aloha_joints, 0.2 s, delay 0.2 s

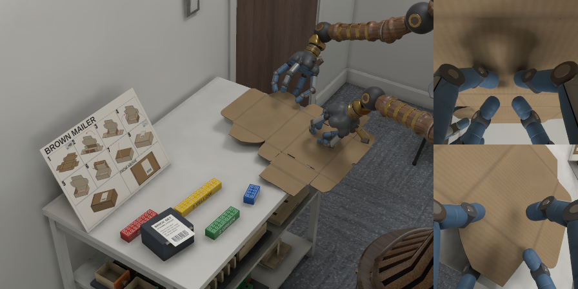R joints -18 36 17 36 44 -78 -23, 715 113 76, -9 78 -62, 97 20 11, 80, tips 0 -50 179, 49 0 179, 0 49 179, -50 0 179. L joints 4 -27 -15 109 -26 -47 -14, 492 174 37, 63 13 -77, -67 59 -45, 34, tips 0 28 176, 26 0 176, 0 -26 176, -26 0 176. Torso joints 549. Base. Camera -700 1735 1445, 60 -53 -60, -67 -74 -1
[0.067, -0.466, -0.268, 1.894, -0.460, -0.815, -0.248, 0.18, 0.000, 0.028, 0.176, 0.026, 0.000, 0.176, 0.000, -0.026, 0.176, -0.026, 0.000, 0.176, -0.306, 0.624, 0.288, 0.627, 0.762, -1.353, -0.399, 0.41, 0.000, -0.050, 0.179, 0.049, 0.000, 0.179, 0.000, 0.049, 0.179, -0.050, 0.000, 0.179, 0.549, 0.000, 0.000, 0.000]

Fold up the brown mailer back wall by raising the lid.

[0.069, -0.460, -0.266, 1.864, -0.464, -0.791, -0.238, 0.27, 0.000, 0.037, 0.180, 0.036, 0.000, 0.179, 0.000, -0.035, 0.179, -0.035, 0.000, 0.179, -0.292, 0.586, 0.311, 0.685, 0.848, -1.434, -0.561, 0.41, 0.000, -0.050, 0.179, 0.050, 0.000, 0.179, 0.000, 0.050, 0.179, -0.050, 0.000, 0.179, 0.549, 0.000, 0.000, 0.000]
